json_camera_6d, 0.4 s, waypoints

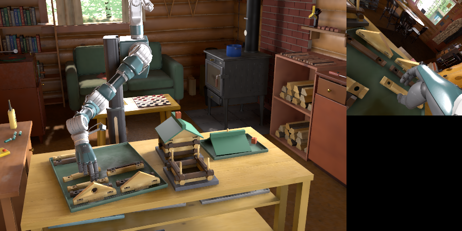R -336 250 1570, 3 94 34, 44 29 -85, 27, tips 15 26 124, 24 68 126, 7 68 126, -10 40 66, -21 39 60. Base. Camera 810, -2 -94 -34
{"arm": {"position": [-0.336, 0.250, 1.570], "rotation": [0.896, -0.175, 0.408, 0.443, 0.295, -0.847], "gripper": 0.027, "thumb": [0.015, 0.026, 0.124], "index": [0.024, 0.068, 0.126], "middle": [0.007, 0.068, 0.126], "ring": [-0.010, 0.040, 0.066], "little": [-0.021, 0.039, 0.060]}, "base": [0.000, 0.000, 0.000]}

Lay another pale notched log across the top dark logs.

{"arm": {"position": [-0.335, 0.272, 1.577], "rotation": [0.900, -0.167, 0.403, 0.435, 0.289, -0.853], "gripper": 0.029, "thumb": [0.015, 0.026, 0.124], "index": [0.024, 0.068, 0.126], "middle": [0.007, 0.069, 0.126], "ring": [-0.010, 0.040, 0.065], "little": [-0.021, 0.039, 0.059]}, "base": [0.000, 0.000, -0.001]}
